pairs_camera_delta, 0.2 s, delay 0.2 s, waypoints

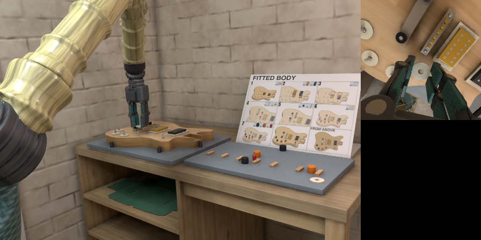R -164 8 1390, 6 98 20, 92 2 -40, 32. Camera 1257, -6 -98 -20

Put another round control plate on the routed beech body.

position x=+0 y=+2 z=-3 rotation rx=+0.4 ry=-0.4 rz=+0.2 grip=-32
